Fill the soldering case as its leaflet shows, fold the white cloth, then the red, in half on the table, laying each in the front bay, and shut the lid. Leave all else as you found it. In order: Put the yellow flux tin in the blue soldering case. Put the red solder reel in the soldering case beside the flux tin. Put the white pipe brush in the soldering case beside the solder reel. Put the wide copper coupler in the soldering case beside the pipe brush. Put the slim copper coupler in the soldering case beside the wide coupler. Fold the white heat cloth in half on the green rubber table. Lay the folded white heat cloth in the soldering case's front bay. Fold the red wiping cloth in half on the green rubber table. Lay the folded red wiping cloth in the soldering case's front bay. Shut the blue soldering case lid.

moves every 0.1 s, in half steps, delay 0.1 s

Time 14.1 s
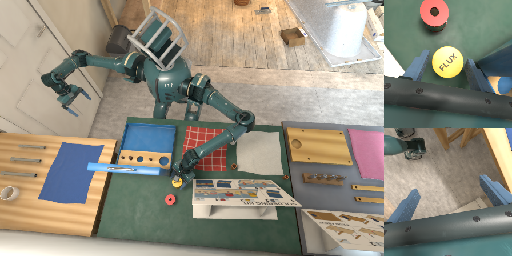C563 R341733398524597490459500409110e330712472 L475759298463587466433500574066e559701356

L500500500500500500479
hold
hold
hold
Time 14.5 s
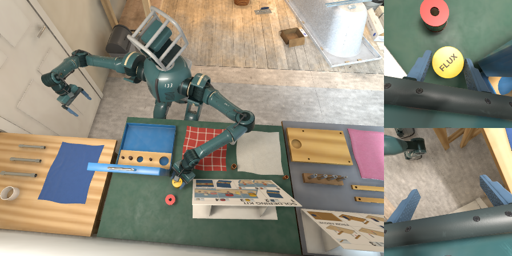C563 R341733398524597490459500409110e330712472 L475759298463587466433500574053e559701356

hold
hold
L500468500500500500492
L502434503
L509414514500496500500
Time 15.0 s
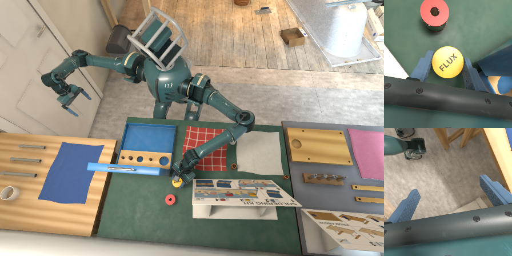C563 R341733398524597490459500409110e330712472 L475755298463587466433500574052e560699357

L515414528500492500500
L520444554500486500500
L519480578500478500500
L496496580501470502500
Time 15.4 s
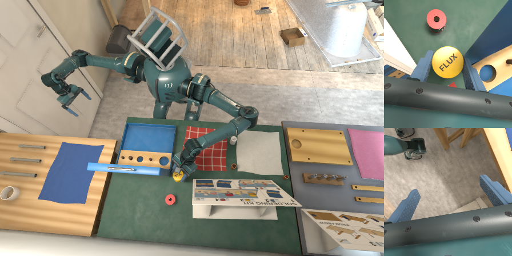C563 R341733398524597490460500409110e330712472 L479740307466587463427500568052e566699363

L469498574501466502500e483470496
L444500564500468500500e451442479
L428502555500470500500
L417510541503470501500
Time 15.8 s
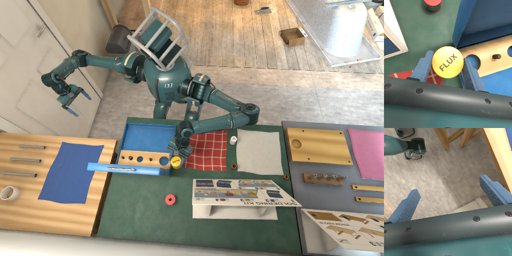C563 R341733398524597490459500409110e330712472 L471740322476586456412500548052e556688359

L414522526503474501500
L439540515501486502500
L471550507e459500481
L492534503
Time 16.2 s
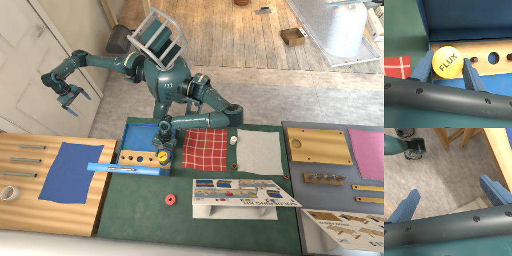C563 R340733398524597490459500409110e330712472 L457747327483587453406500534052e539682352

hold
L500500500
hold
L500502500497498499500
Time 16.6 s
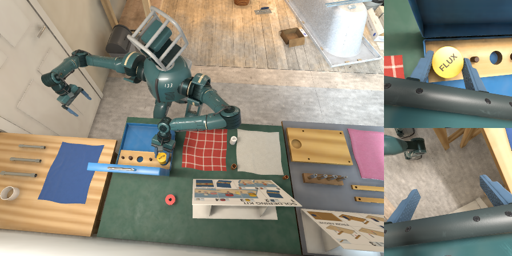C563 R341733398524597490460500409110e330712472 L456750327483587453406500535052e539683351

L503514501489498502500
L504526502484500505500
L503522501489500505500
L501514502
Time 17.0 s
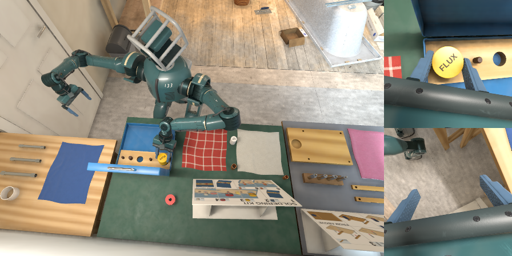C563 R341733398524597490460500409110e330712472 L457754328481582446406500534052e538684350

L500506504
L500504504
L501504502
L500506500504502500500
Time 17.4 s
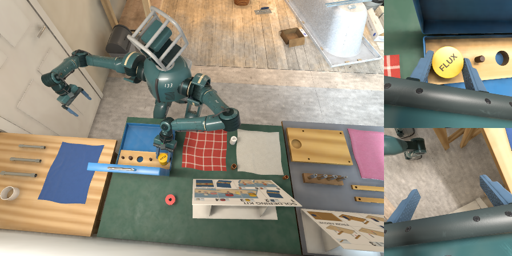C563 R341733398524597490459500409110e330712472 L457755328481582446406500534052e538685350

L500510496510500496500
L498514494514500496500
L497516495510500496500
L499516498
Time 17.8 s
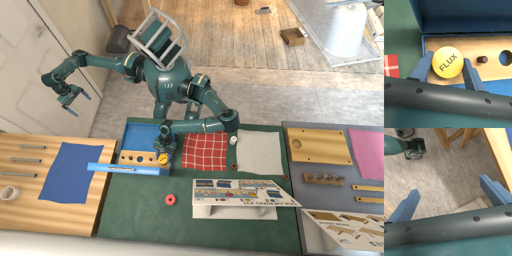C563 R341733398524597490459500409110e330712472 L457758327483587453406500534052e537686349

L498510501
hold
hold
L500508500503502501510
L500508500503502501505
